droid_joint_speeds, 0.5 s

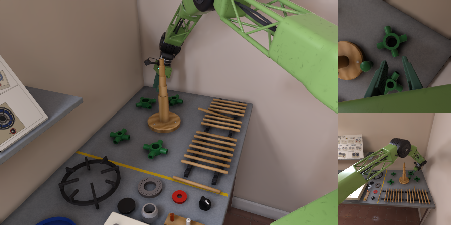R joints 3 73 59 26 51 -107, 1108 37 76, 2 34 -94, 100 -4 0, 36. Torso joints 871. Base. Camera 24 465 688, 76 -35 -54, -43 -90 -3

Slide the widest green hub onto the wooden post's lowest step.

[-0.01, 0.06, -0.06, -0.01, 0.04, -0.06, 0.65, 0.000, 0.000, 0.000, 0.000]
